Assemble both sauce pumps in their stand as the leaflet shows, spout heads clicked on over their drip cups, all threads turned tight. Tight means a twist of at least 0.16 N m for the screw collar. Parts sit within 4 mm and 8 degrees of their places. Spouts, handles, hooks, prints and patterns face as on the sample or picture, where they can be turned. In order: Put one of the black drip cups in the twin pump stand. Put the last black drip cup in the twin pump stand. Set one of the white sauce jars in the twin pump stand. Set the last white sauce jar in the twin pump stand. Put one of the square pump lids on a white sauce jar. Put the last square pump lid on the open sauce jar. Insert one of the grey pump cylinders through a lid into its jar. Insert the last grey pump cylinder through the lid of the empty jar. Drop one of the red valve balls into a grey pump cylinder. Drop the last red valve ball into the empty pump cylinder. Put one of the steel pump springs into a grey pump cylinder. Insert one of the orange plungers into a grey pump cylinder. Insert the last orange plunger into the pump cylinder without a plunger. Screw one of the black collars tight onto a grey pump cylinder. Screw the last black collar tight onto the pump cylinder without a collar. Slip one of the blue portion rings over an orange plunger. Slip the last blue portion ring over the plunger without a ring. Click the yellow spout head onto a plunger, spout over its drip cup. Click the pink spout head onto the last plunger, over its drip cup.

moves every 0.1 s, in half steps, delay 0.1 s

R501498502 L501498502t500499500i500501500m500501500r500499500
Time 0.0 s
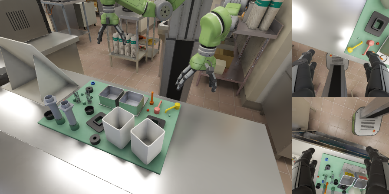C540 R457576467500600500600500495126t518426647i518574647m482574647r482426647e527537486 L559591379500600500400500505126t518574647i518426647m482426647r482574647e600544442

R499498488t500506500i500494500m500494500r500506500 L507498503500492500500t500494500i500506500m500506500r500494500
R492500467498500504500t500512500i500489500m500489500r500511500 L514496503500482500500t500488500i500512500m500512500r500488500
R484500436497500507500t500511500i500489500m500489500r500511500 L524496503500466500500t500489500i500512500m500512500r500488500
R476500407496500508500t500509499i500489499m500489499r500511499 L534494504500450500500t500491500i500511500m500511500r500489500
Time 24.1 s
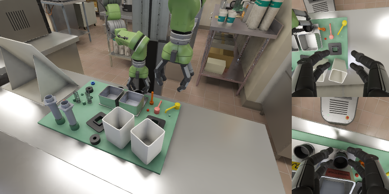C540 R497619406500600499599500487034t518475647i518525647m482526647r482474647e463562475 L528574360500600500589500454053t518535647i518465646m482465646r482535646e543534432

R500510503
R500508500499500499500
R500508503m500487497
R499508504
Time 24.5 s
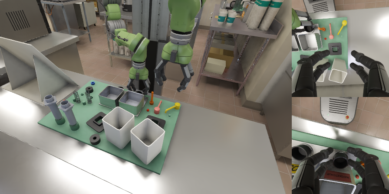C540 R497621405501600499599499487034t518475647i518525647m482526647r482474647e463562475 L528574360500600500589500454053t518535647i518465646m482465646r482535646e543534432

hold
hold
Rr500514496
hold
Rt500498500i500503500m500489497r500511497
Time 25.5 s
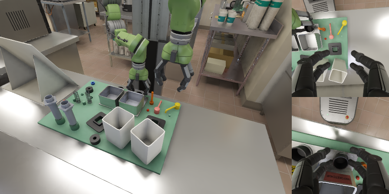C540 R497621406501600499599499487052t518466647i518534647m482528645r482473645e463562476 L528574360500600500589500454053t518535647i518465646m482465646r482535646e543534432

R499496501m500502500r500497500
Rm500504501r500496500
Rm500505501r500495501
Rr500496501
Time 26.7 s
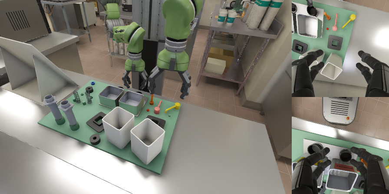C540 R489608410501600498599499487052t518466647i518534647m482534647r482466646e459562480 L522578350500600498599500490095t518556647i518445647m482445647r482555647e539537423

R420452543 L462522441494436500500
R419454544 L462522441494436500500
R420454543 L462522441493436499500
R420454543503500503500 L462522441493436499500
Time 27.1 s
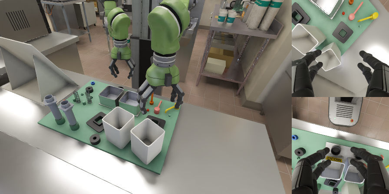C540 R472598418501600498599499487052t518466647i518534647m482534647r482466646e455560491 L514584336503600496593499536097t518556647i518443646m482443646r482557646e534536412

R427456538 L465528447493440499500
R436462535 L471532453494448500500
R451472528 L479530467494462500500
R469482518 L488522480496478499500
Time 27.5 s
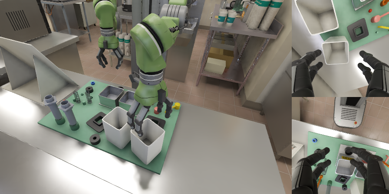C540 R459590425501600499599499487052t518466647i518534647m482534647r482466646e454555498 L507590326506600495573499568097t518557647i518443646m482443646r482557646e529530403

R487492510 L496512493497490500500
R497498506 L499502499
hold
hold
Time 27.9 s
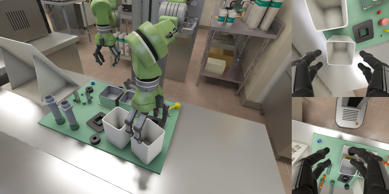C540 R457589426500600500599500487052t518466647i518534647m482534647r482466646e454554499 L507592325506600494570500571097t518557647i518443646m482443646r482557646e528529402

hold
hold
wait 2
L500510503
L499522504500502500500
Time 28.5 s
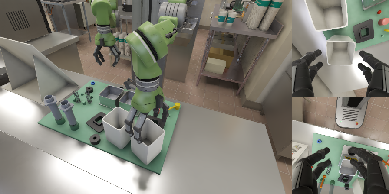C540 R457589426500600500599500487052t518466647i518534647m482534647r482466646e454554499 L507593325506600494570500571097t518557647i518443646m482443646r482557646e528530402

L499530504
L501530501
L501526501
L502518504
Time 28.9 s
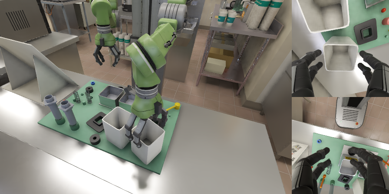C540 R457589426500600500599500487052t518466647i518534647m482534647r482466646e454554499 L506599325506600494571500570097t518557647i518443646m482443646r482557646e528530402

L500506503
hold
hold
hold
L501502501t500494500i500506500m500506500r500494500
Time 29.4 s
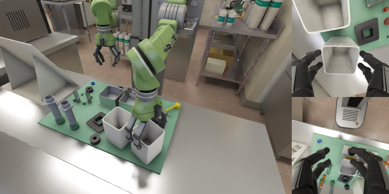C540 R457589426500600500599500487052t518466647i518534647m482534647r482466646e454554499 L506600325506600494571500570097t518557647i518443646m482443646r482557646e528530402

L501506501
hold
Li500506500m500506500r500494500
hold
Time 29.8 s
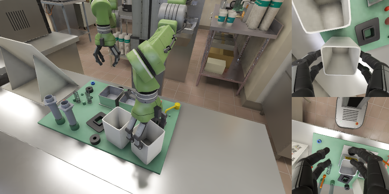C540 R457589426500600500599500487052t518466647i518534647m482534647r482466646e454554499 L506601325506600494571500570085t518551647i518450646m482450646r482550646e528530402

Lt500499500r500499500
Lt500497500i500500501m500500501
Lt500496500i500510500m500510500r500490500
Lt500489500i500520499m500520499r500479499
Lt500483499i500528497m500528497r500472497
L502494504m500526497r500472497
L502480504i500525497
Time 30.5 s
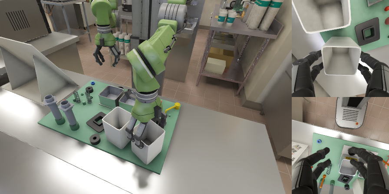C540 R457589426500600500599500487052t518466647i518534647m482534647r482466646e454554499 L506601325506600494571500570081t518550647i518453647m482453647r482550646e528530402

L500458503
L500430503t500485500i500524498m500524498r500474498
L500408503t500486499i500522498m500522498r500476498
L500392503t500488500i500520499m500520499r500478499
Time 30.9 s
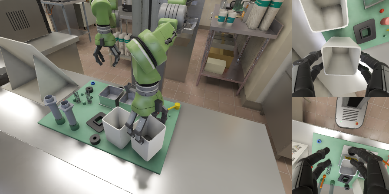C540 R457589426500600500599500487052t518466647i518534647m482534647r482466646e454554499 L506591325506600493571501570081t518550647i518453647m482453647r482549646e528529402

L499390507501502499500i500519499m500519499r500479499
L494400527501514499500t500489500i500518499m500518499r500480499
L487418551501528499500i500517499m500517499
L479452583501544501500
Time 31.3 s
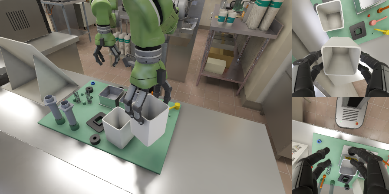C540 R457589426500600500599500487052t518466647i518534647m482534647r482466646e454554499 L505569328506600493576500565081t518550647i518453647m482452647r482550646e527526405

L473480604501556501500
L470496612501562499500i500518499m500518499
L470500612501562499500
L470512610501560499500
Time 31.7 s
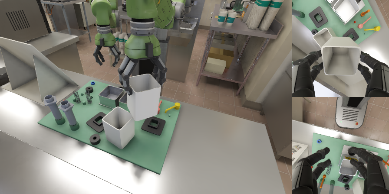C540 R457589426500600500599500487052t518466647i518534647m482534647r482466646e454554499 L499565349502600490595501530081t518550647i518453647m482452647r482550646e529532422

L470524607501560499500
Re500502497 L473536601504558498500e520514580
L474546597504556498500e523518577
L478554587503548500500e523530566
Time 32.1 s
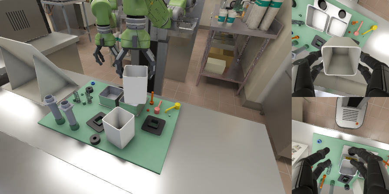C540 R457589426500600500599500487052t518466647i518534647m482534647r482466646e454554498 L493571371499600491599500488081t518550647i518453647m482452647r482550646e533537440

L482556571500540500500e520534552
L490546545500526500500
L495534526501512501500
L497516509501504501500
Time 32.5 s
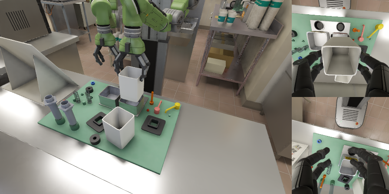C540 R457589426500600500599500487052t518466647i518534647m482534647r482466646e454554498 L490581384497600491593500464081t518550647i518453647m482452647r482550646e536543448

L500506503
hold
hold
L502502504
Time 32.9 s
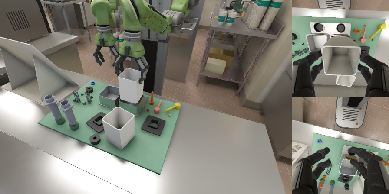C540 R457589426500600500599500487052t518466647i518534647m482534647r482466646e454554498 L490583384496600492593500463081t518550647i518453647m482452647r482550646e536543448

L499508504
L500512503
L501516501
L501522501
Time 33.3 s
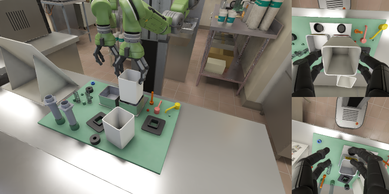C540 R457589426500600500599500487052t518466647i518534647m482534647r482466646e454554498 L489585384496600492593500463081t518550647i518453647m482452647r482550646e536545448

L501530501
L501542501
L500548503
L502542504
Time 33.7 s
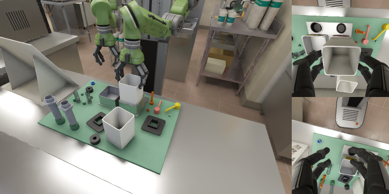C540 R457589426500600500599500487052t518466647i518534647m482534647r482466646e454554498 L489593384496600492593500463081t518550647i518453647m482452647r482550646e537548449

L503530503
L501518501
L501510501
L502504504
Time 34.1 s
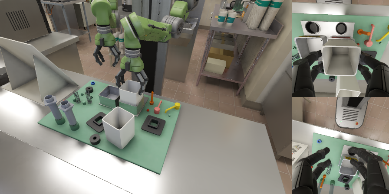C540 R457589426500600500599500487052t518466647i518534647m482534647r482466646e454554498 L489599384496600492593500463081t518550647i518453647m482452647r482550646e537550450

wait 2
L503500503500500500500
Lt500492500i500513499m500513499r500485500
Lt500497500i500505500m500505500r500495500
Lt500501500i500499500m500499500r500501500
Lt500502500i500499500m500499500
L500498503t500502500i500499500m500499500r500502500
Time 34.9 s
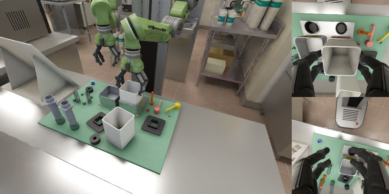C540 R457589426500600500599500487052t518466647i518534647m482534647r482466646e454554498 L489599384496600491593500463085t518551647i518451647m482450646r482551646e538550450

Lt500502500i500498500m500498500r500502500
Lt500505500i500494500m500494500r500506500
L501498501i500494500m500494500
Lt500503500r500503500
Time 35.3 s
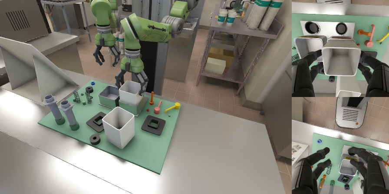C540 R457589426500600500599500487052t518466647i518534647m482534647r482466646e454554498 L489599384496600491593500463094t518556647i518446647m482446647r482556646e538550450

hold
R501492501 L500490500i500498500m500498500
R497478500 L500472497m500499500
R482472496 L498458482500502500500
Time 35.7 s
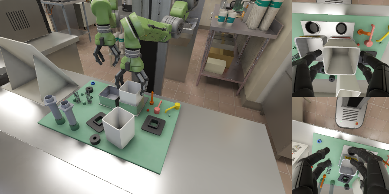C540 R457587426500600500599500487052t518466647i518534647m482534647r482466646e454552498 L489597384496600492593500463097t518557647i518444647m482444647r482556646e537549450

R455478490 L490450452501508499500
R432490482 L484454424504512498500
R419506478 L481472401506514497500
R417518476 L478490390506514497500
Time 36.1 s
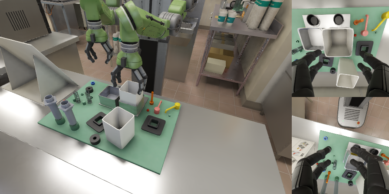C540 R444585423500600500599500487052t518466647i518534647m482534647r482466646e455550494 L486588369497600495590500456097t518557647i518443647m482444647r482556646e530542435

R425520478 L478496387506514497500
R437516484 L479500394504514496500
R457510492 L482504406503514497500
R477504498 L487510427501512499500
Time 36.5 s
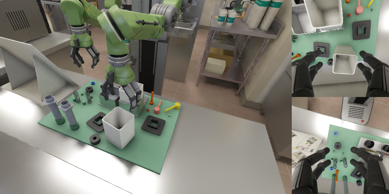C540 R430589418501600500599499487052t518466647i518534647m482534647r482466646e453552488 L482589346500600500585500447097t518557647i518443647m482444647r482556646e520530414

R493500502 L492516454
L497516477
Re503458506 L500510492499502501500
Re503458506 L500502500499502501500
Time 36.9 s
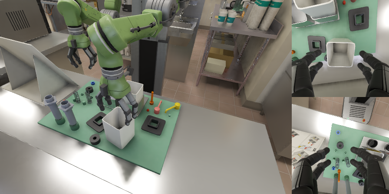C540 R429589418500600500599500487052t518466647i518534647m482534647r482466646e453552488 L480592339500600501583500444097t518557647i518443647m482444647r482556646e517525407

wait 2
Re503458506
Re503458506
Re503458506
R504498501
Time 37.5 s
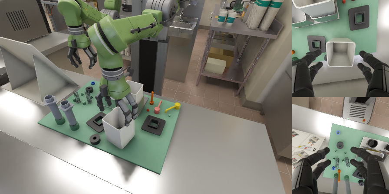C540 R429589418500600500599500487052t518466647i518534647m482534647r482466646e453552488 L480592339500600500583500443097t518557647i518443647m482444647r482556646e517525407

Re503458506
R501498501
hold
L503500503
L503516503
L501534501
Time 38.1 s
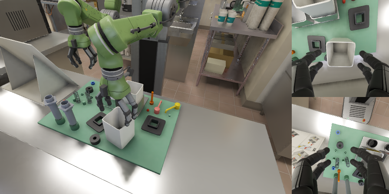C540 R429589418500600500599500487052t518466647i518534647m482534647r482466646e453552487 L480592339500600500583500443097t518557647i518443647m482444647r482556646e518526407

L501536501500498500500
L501528501
L503516503
hold
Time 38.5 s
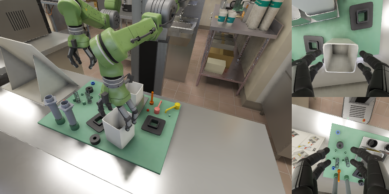C540 R429589418500600500599500487052t518466647i518534647m482534647r482466646e453552487 L480599339500600500583500444097t518557647i518443647m482444647r482556646e517526406

hold
hold
L501502501t500497500i500502500m500502500r500497500
L501506501t500495500i500507500m500505500r500494500
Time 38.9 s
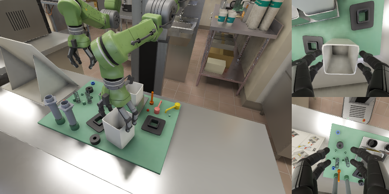C540 R429589418500600500599500487052t518466647i518534647m482534647r482466646e453552487 L480600339500600500583500444097t518557647i518443647m482444647r482556646e517527407

Lt500495500i500505500
Li500505500m500505500r500494500
Li500505500m500505500r500495500
Lt500499500m500505500
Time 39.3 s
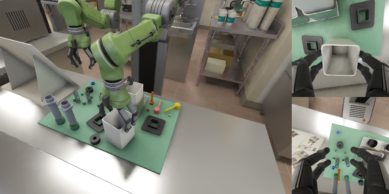C540 R429589418500600500599500487052t518466647i518534647m482534647r482466646e453552487 L480601339500600500583500444086t518551647i518449647m482449647r482550646e517527406

Lt500498500i500500499m500501500r500499500
Lt500496500i500499500
Lt500498500i500504500m500504500r500495500
Lt500492500i500516500m500516500r500485500
L500494503t500486499i500526498m500526498r500476498
L499480504500502500500t500483499i500527497m500528497r500472497
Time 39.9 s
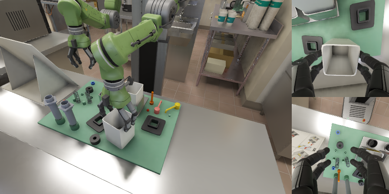C540 R429589418500600500599500487052t518466647i518534647m482534647r482466646e453552487 L480601339500600500583500444081t518549647i518452647m482452647r482549646e517527406

L493462510500506500500m500526497
L471448525500522500500
L446440542500538500500t500484499i500524498m500524498r500474498
L428446561500550500500t500485499i500522498m500522498r500476498
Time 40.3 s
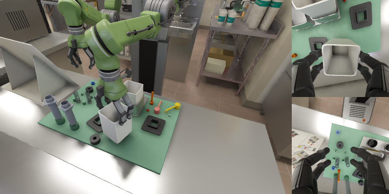C540 R429589418500600500599500487052t518466647i518534647m482534647r482466646e453552488 L474591344500600500573500432081t518549647i518452646m482452647r482549646e515526410

L424456571500558500500t500487500i500520499m500520499r500478499
L431462578501562499500t500488500i500518499m500519499r500479499
L447462582501564499500t500489500i500517499m500517499r500481499
L467466587500564500500
